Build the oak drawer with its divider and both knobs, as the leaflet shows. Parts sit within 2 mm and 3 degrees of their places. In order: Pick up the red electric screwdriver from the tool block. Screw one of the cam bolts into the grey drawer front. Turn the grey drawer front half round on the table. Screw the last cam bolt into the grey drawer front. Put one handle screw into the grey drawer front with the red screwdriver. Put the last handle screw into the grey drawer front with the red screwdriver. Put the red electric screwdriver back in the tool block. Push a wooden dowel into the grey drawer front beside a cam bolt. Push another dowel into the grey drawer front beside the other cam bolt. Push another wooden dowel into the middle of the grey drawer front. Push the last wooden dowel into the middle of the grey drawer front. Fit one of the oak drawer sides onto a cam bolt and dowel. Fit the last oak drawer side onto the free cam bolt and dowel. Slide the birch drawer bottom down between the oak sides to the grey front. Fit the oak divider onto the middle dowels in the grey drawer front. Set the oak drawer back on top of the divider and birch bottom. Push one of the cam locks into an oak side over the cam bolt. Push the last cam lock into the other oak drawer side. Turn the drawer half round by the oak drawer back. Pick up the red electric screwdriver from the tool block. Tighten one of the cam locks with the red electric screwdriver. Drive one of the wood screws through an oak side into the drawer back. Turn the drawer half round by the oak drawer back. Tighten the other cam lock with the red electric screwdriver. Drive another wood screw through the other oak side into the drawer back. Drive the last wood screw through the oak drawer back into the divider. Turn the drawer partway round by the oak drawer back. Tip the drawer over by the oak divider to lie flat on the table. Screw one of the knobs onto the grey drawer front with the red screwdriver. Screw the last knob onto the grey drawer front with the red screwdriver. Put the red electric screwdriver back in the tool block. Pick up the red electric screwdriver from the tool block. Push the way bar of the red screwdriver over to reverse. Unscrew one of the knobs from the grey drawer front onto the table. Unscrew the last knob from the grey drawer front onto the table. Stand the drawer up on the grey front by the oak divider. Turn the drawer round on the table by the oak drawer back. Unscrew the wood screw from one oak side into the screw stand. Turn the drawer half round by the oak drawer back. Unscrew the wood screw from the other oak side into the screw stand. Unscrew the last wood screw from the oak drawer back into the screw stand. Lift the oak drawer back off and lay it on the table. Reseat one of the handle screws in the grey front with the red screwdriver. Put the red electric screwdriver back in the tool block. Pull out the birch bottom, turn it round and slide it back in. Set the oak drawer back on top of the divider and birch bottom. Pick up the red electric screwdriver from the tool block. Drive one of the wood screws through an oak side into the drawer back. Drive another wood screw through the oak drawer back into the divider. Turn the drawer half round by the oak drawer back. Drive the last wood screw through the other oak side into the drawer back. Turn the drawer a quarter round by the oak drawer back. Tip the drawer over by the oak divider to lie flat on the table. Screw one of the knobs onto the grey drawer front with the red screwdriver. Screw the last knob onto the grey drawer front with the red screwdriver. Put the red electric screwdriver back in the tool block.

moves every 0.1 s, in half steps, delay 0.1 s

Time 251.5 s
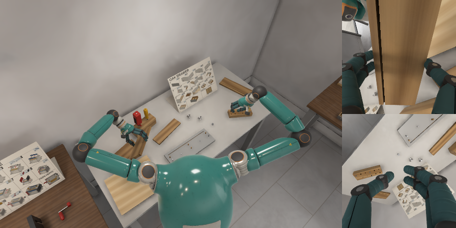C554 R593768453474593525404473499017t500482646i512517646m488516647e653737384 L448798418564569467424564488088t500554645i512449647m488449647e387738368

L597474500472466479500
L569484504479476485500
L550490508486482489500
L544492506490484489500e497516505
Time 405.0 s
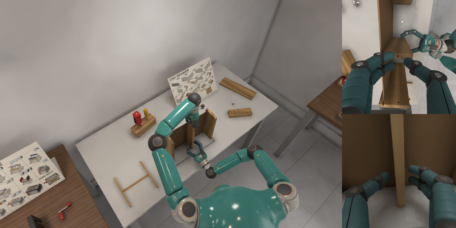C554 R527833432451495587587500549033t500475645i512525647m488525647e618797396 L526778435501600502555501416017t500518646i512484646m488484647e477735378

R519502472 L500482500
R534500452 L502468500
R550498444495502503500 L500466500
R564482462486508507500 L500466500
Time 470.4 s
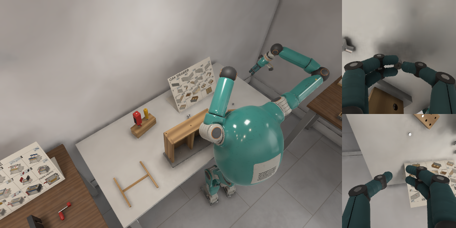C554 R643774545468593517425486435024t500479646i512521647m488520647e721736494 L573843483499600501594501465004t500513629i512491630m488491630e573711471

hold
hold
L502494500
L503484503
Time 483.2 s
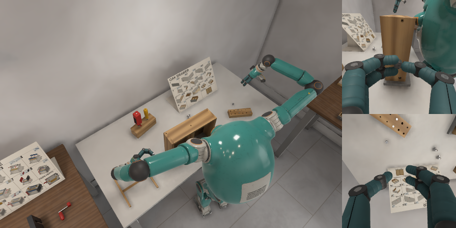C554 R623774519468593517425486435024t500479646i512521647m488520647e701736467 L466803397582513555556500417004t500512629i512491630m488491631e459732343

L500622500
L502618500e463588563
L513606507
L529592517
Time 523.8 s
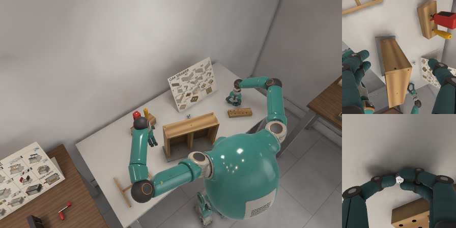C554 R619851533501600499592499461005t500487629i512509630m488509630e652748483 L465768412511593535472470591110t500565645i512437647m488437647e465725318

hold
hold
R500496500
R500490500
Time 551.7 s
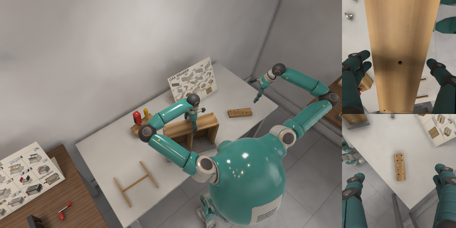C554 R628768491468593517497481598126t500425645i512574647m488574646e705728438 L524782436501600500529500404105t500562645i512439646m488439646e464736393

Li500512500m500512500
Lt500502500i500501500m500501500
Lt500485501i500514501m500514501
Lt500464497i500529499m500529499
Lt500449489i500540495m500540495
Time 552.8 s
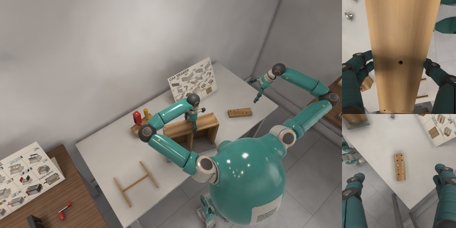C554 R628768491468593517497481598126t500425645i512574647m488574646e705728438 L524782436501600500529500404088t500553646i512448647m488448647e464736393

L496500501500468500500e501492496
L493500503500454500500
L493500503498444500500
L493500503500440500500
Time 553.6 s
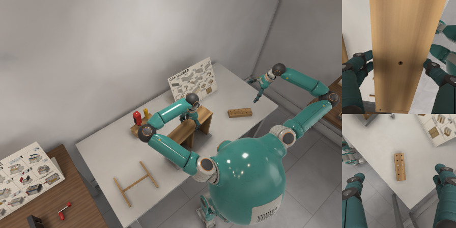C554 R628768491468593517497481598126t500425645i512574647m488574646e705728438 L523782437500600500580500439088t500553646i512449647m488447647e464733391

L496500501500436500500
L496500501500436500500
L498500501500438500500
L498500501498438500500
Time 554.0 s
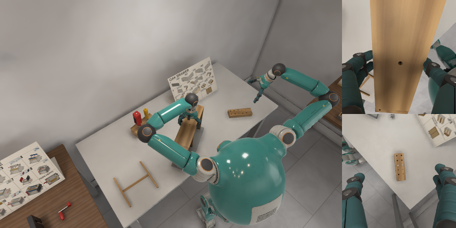C554 R628768491468593517497481598126t500425645i512574647m488574646e705728438 L522782438500600501597500476088t500553646i512449647m488447647e464732390

L498500501498438500500e501486494
L498500501500436500500
L498500500500436500500
L500500500500436500500
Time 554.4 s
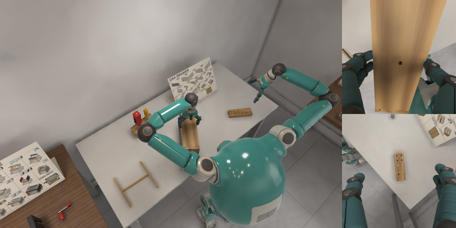C554 R628768491468593517497481598126t500425645i512574647m488574646e705728438 L521782438500600500599500515088t500553646i512449647m488447647e464730389

L500500502500436500500
L500500502500438500500
L500500502500438500500
L500500502500438500500e503488497
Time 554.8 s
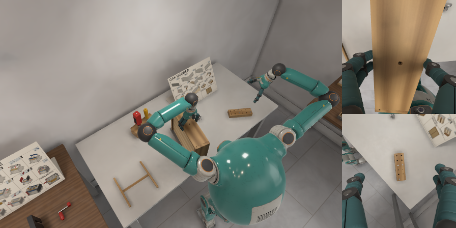C554 R628768491468593517497481598126t500425645i512574647m488574646e705728438 L522782438500600500585500553088t500553646i512449647m488447647e464729389

L501500502500436500500
L503500503500434500500
L503500503500436500500
L501500504500438500500
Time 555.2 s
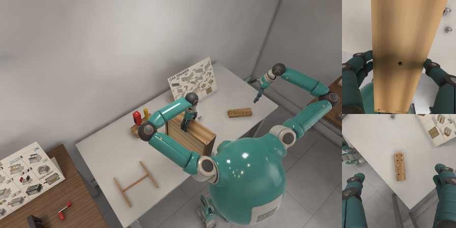C554 R628768491468593517497481598126t500425645i512574647m488574646e705728438 L522782439500600500557500582088t500553646i512449647m488447647e465727389

L501500504500438500500e504488499
L503500505500438500500
L503500505500436500500
L503500505500434500500
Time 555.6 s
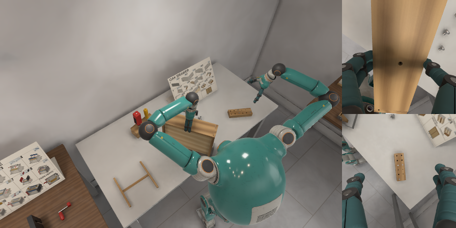C554 R628768491468593517497481598126t500425645i512574647m488574646e705728438 L522782440500600500521500598088t500553646i512449647m488447647e466725390

L503500507500436500500
L503500507500438500500
L506500508500444500500e509486504
L514500509500450500500e516484512
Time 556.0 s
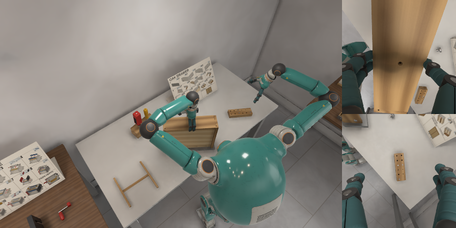C554 R628768491468593517497481598126t500425645i512574647m488574646e705728438 L523782441500600500486500599088t500553646i512449647m488447647e467723391

L530500513500462500500
L541500516500476500500
L553500519
L559500520
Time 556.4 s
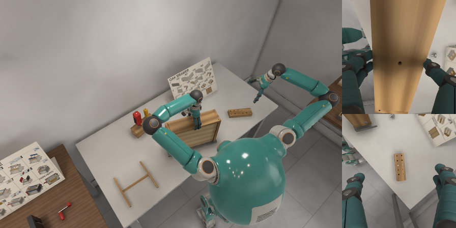C554 R628768491468593517497481598126t500425645i512574647m488574646e705728438 L529782443499600499462500593088t500553646i512449647m488447647e471721395

L561500518
L563500519
L561500518
L559500518
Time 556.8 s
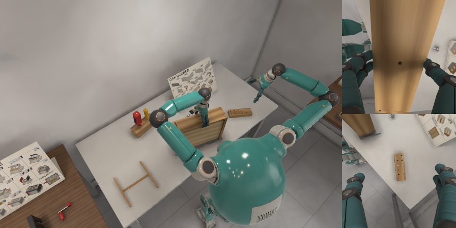C554 R628768491468593517497481598126t500425645i512574647m488574646e705728438 L539782446499600499460500592088t500553646i512449647m488447647e479720404

L548500513502504499500
L537500511502510499500
L523500505500510498500
L510500502500510500500
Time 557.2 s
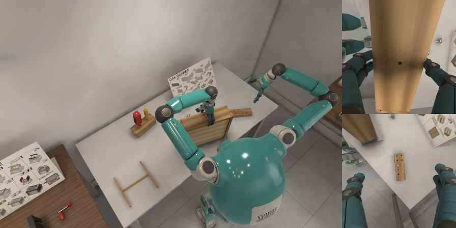C554 R628768491468593517497481598126t500425645i512574647m488574646e705728438 L549782450500600500463500593088t500553646i512448647m488447647e486720410

hold
hold
Lt500460493i500532496m500534496
Lt500486500i500511500m500512500
Lt500501500i500499500m500499500
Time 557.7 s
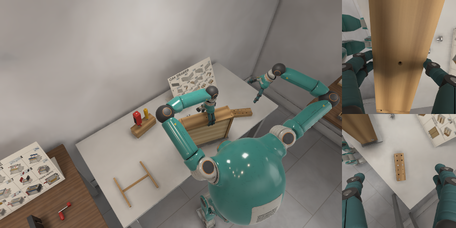C554 R628768491468593517497481598126t500425645i512574647m488574646e705728438 L550782450500600500465500594088t500553646i512448647m488447647e486720410

Lt500502500i500498500m500498500
Lt500502500i500497500m500497500
Lt500503500i500496500m500496500
Lt500511499i500489500m500489500
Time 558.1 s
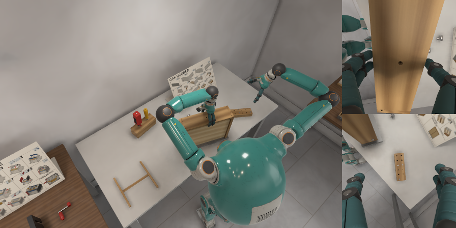C554 R628768491468593517497481598126t500425645i512574647m488574646e705728438 L550782450500600500466500594094t500557645i512445647m488444647e486720410

Lt500509500i500492500m500492500
Lt500505500m500496500
hold
Lm500501500
Lt500499500
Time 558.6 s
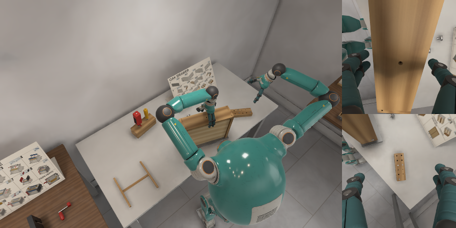C554 R628768491468593517497481598126t500425645i512574647m488574646e705728438 L550782450499600500466500594111t500565645i512437647m488437647e486720410

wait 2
L500486500
L500470500e504480491
L494450499
L484436496502500499500
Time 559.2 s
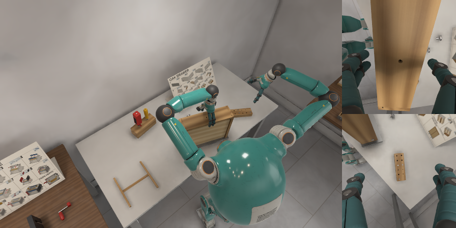C554 R628768491468593517497481598126t500425645i512574647m488574646e705728438 L550780450499600500466500594110t500564645i512437647m488437647e487718409

L458446486507500497500
L429466477509500496500
L403486469511500496500
L389496466514500495500
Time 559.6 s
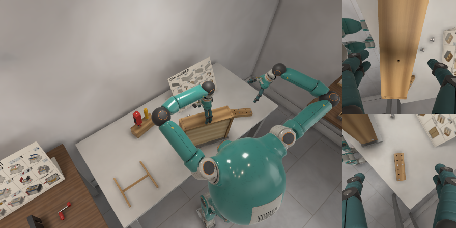C554 R628768491468593517497481598126t500425645i512574647m488574646e705728438 L541768447501600504466496594110t500564645i512437647m488437647e480715400

L382500462515500495500
L384500462515500495500e433524375
L384500462515500495500
L384500462515500495500
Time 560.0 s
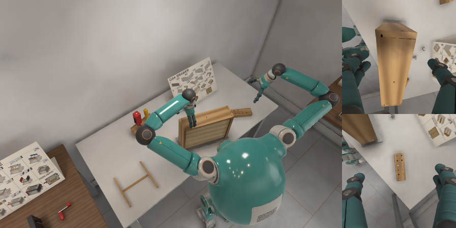C554 R628768491468593517497481598126t500425645i512574647m488574646e705728438 L520767441505599514466488593110t500564645i512437647m488437647e463720377

L385502465515500497500
L387502465515500497500
L391500466513500497500
L397498468513500497500
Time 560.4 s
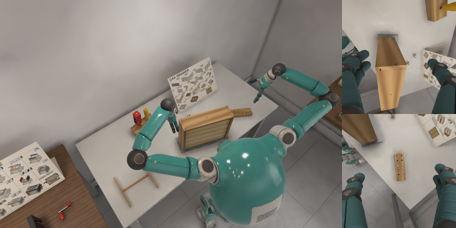C554 R628768491468593517497481598126t500425645i512574647m488574646e705728438 L492768433509596527466477591110t500564645i512437647m488437647e456727350

L423500476511500496500
L452502485
L479500495502500500500
L494500499
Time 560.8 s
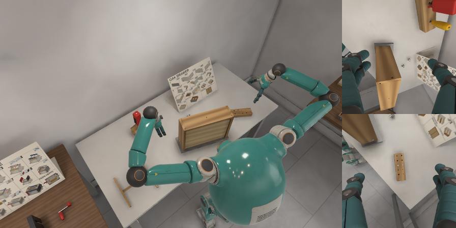C554 R628768491468593517497481598126t500425645i512574647m488574646e705728438 L475768427511593534465471589110t500564645i512437647m488437647e457730335

L500500500
hold
hold
B501503502
B503508506
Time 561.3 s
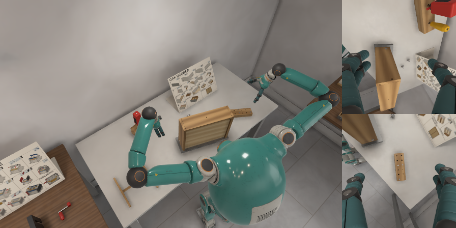C554 R628768491468593517497481598126t500425645i512574647m488574646e705728438 L474768427511593535465471589110t500564645i512437647m488437647e457730335

B504514512
B506520516
B507525519
B509529523
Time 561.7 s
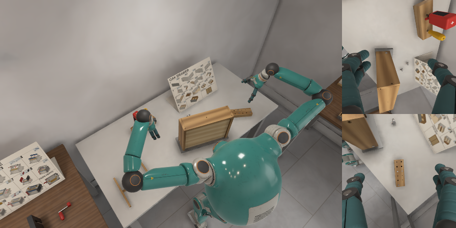C554 R616768492467593515493481598126t500425645i512574647m488574646e697728441 L465767422509593535462471588110t500564645i512437647m488437647e453730330

B509532526
B510535528
B510536528
B510536528
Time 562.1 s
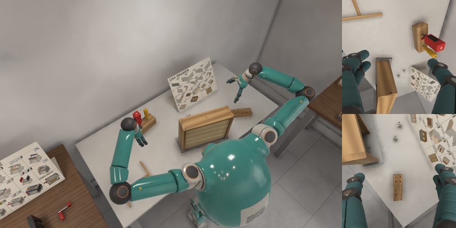C554 R591768492466593513485481597126t500425645i512574647m488574646e677728447 L446768410507593536455471584110t500564645i512437647m488437647e441730318

B510536528
B510534527
B509531525
B508528523
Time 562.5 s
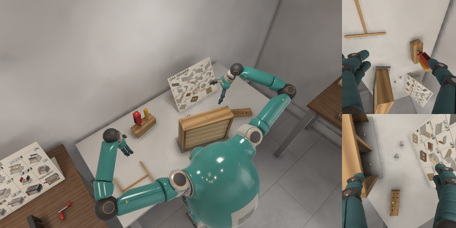C554 R564768489465593510477481596126t500425645i512574647m488574646e654728452 L427768396504593536448471580110t500564645i512437647m488437647e430730303

B507524519
B506519515
B504513511
B502508507
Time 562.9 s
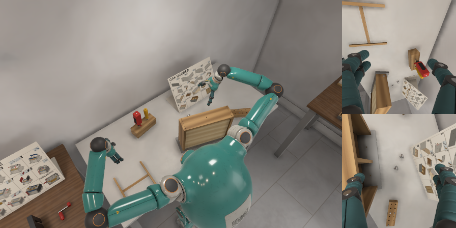C554 R548768486465593508472481594126t500425645i512574647m488574646e637728454 L415768386502593536444471577110t500564645i512437647m488437647e423730293

hold
hold
hold
hold
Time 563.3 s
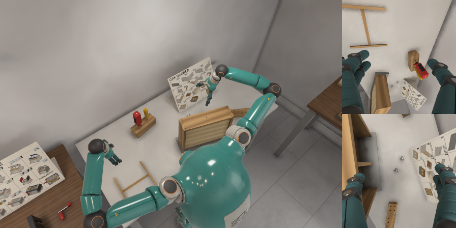C554 R546768486465593508471481594126t500425645i512574647m488574646e634728454 L414768384501593536443471577110t500564645i512437647m488437647e421730290

hold
hold
hold
hold
R484500496500504500500t500507500i500493500m500493500
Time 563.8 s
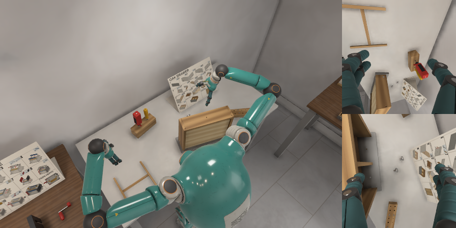C554 R546768486464593508471481594126t500425645i512574647m488574646e634728454 L414768384501593536443471577110t500564645i512437647m488437647e421730290

R463500489500510498500t500513500i500488500m500488500
R434500483499520498500t500512500i500489500m500488500
R407500476499528498500t500509500i500489500m500489500
R392504471500532500500t500507500i500489500m500489500e407438528
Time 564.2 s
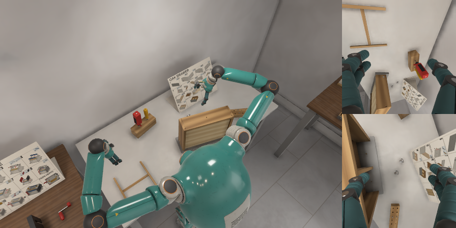C554 R538768484466594510479482596110t500436646i512563647m488563647e628723457 L414768384501593536443471577110t500564645i512437647m488437647e421730290

R384510469499534504500t500505500i500489500m500489500e398438521
R386514469500534508500t500505500i500489500m500489500e398448515
R388520468499534512500t500506500i500489500m500488500e399460511
R388526468500534516500t500507500i500489500m500488500e396466504
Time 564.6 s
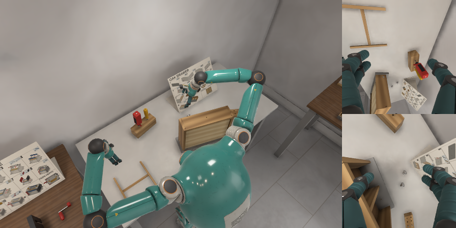C554 R514769478468593518503482598090t500443646i512551647m488550647e607710462 L414768384501593536443471577110t500564645i512437647m488437647e421730290

R390530470502532519500t500508500i500490500m500490500e395472500
R394540471503530521500t500509500i500495500m500495500e394480496
R396544470505528524500t500509500i500496500m500497500
R402554471508528529500t500509500
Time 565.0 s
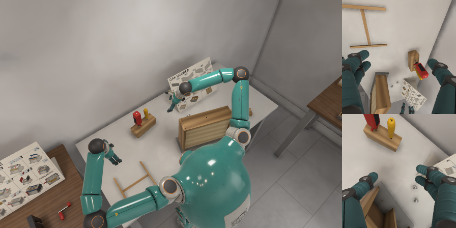C554 R490776472463589528529483594069t500452646i512539647m488539647e583704462 L414767384501593536443471577110t500564645i512437647m488437647e421730290

R402556473511528533500t500499500i500497500m500497500
R404562471513526540500t500502499i500495499m500495499
R408564472516524545500i500499500m500499500
R412566473521520552500t500506499i500498499m500498499
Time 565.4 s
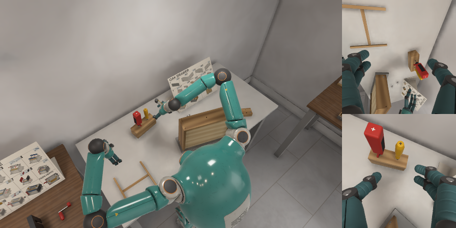C554 R469788466451576543551485585061t500457646i512536647m488536647e559707460 L414768384501593536443471577110t500564645i512437647m488437647e421730290

R415562476524518555500t500503500i500502500m500502500
R425556476526514555500e397612490
R439546482525512553500e411606477
R458534486519508541500
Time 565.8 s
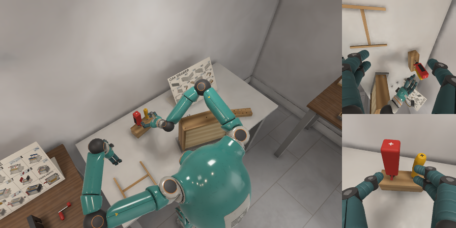C554 R450801461435546561566494575057t500462645i512536646m488536646e535727459 L414768384501593536443471577110t500564645i512437647m488437647e421730290

R476522490513504526500
R488510497507502512500
hold
hold
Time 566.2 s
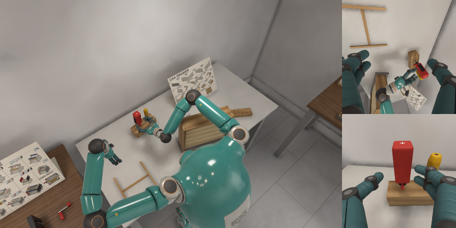C554 R444805459430525567569500572057t500462645i512537646m488536646e526741455 L414768384501593536443471577110t500564645i512437647m488437647e421730290

hold
hold
hold
R501502502
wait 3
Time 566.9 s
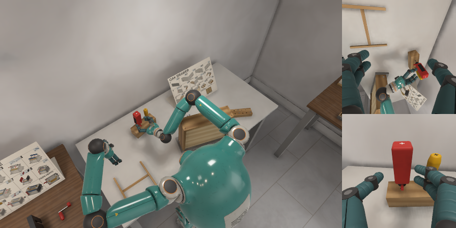C554 R444806460430524567569500572057t500462645i512537646m488536646e526741456 L414768384501593536443471577110t500564645i512437647m488437647e421730290

R498502508500502500500
R494504517500504500500
R486506525500504500500
R479508530
R474510531500502500500
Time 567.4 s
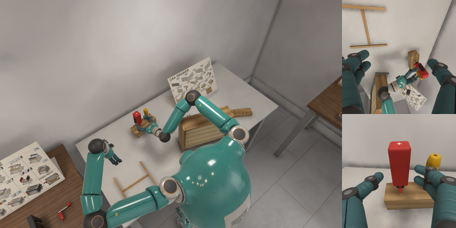C554 R442806463431524569571500571058t500462645i512537646m488536646e526742456 L414768384501593536443471577110t500564645i512437647m488437647e421730290

R473510529
R478508522
R484506515
hold
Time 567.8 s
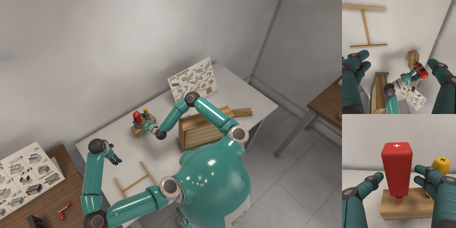C554 R437808469432524569572500570058t500462645i512537646m488536646e525745456 L414768384501593536443471577110t500564645i512437647m488437647e421730290

R498500501
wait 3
R500500500
hold
R500500498
hold
hold
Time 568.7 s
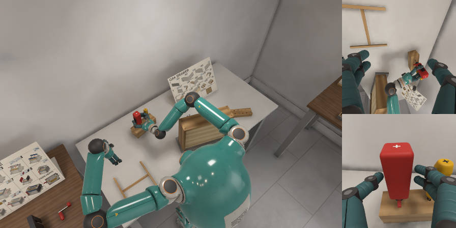C554 R436809470432524569571500570058t500462645i512537646m488536646e525746456 L414768384501593536443471577110t500564645i512437647m488437647e421730290

hold
Rt500508500i500492500m500492500
Rt500512500i500488500m500488500
Rt500512500i500488500m500488500
Rt500512500i500488500m500488500
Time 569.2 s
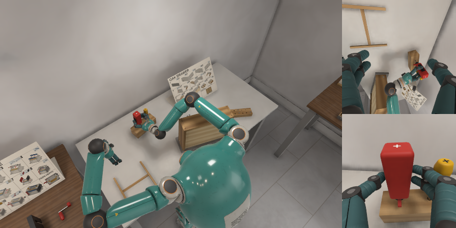C554 R436809470432524569571500570042t500470645i512529647m488529646e525746456 L414768384501593536443471577110t500564645i512437647m488437647e421730290

Rt500507498i500495499m500496499
Rt500525490i500482494m500483494
Rt500540478i500470486m500470486
Rt500542475i500466484m500467485
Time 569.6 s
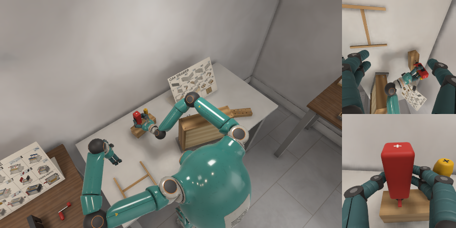C554 R436809470432524569571500570036t500473645i512526647m488526646e525746456 L414768384501593536443471577110t500564645i512437647m488437647e421730290

Rt500544474i500463483m500464484
Rt500543475
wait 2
Lt500502500i500498500m500498500
Lt500512497i500487497m500487497
Lt500526489i500474490m500473490
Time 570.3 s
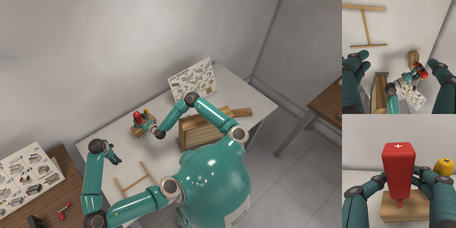C554 R436809470432524569571500570035t500474645i512526646m488526646e525746456 L414768384501593536443471577112t500565645i512436647m488436647e421730290

Lt500532483i500467484m500467484
Lt500526483i500472484m500473484
hold
Li500493495m500493495
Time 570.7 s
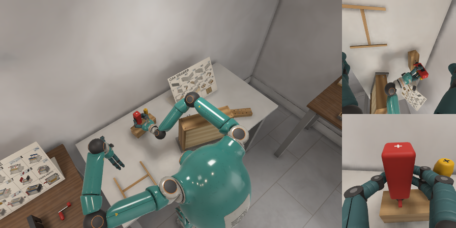C554 R436809470432524569571500570035t500474645i512526646m488526646e525746456 L414768384501593536443471577126t500596631i512404633m488405634e421730290

hold
hold
R500486500 L500486500
R500472500 L500468500
R500446502e508456500 L500444500
